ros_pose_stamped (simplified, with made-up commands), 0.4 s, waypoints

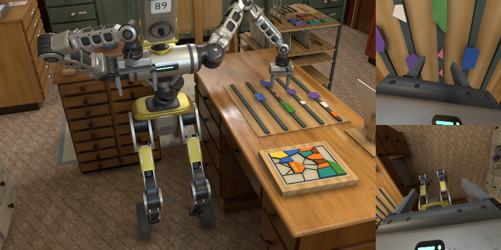R 317 -126 352, 0 0 -100, 0 -100 0, 110. L -57 600 70, 0 0 -100, -27 -96 0, 63. Base. Camera 1485 -179 931, -83 16 -54, 22 97 -5
right_pose: {position: {x: 0.3173, y: -0.1263, z: 0.3521}, orientation: {x: -1.000, y: 0.000, z: 0.000, w: 0.000}}
right_gripper: {position: 0.1100}
left_pose: {position: {x: -0.0572, y: 0.6003, z: 0.0699}, orientation: {x: 0.991, y: -0.136, z: 0.002, w: 0.000}}
left_gripper: {position: 0.0630}
base: {forward: 0.0000, left: 0.0000, turn_left: 0.000}

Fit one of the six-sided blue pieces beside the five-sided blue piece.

right_pose: {position: {x: 0.3176, y: -0.1262, z: 0.3518}, orientation: {x: -1.000, y: 0.000, z: 0.000, w: 0.000}}
left_pose: {position: {x: -0.2048, y: 0.5984, z: 0.0596}, orientation: {x: 1.000, y: -0.006, z: 0.001, w: 0.001}}
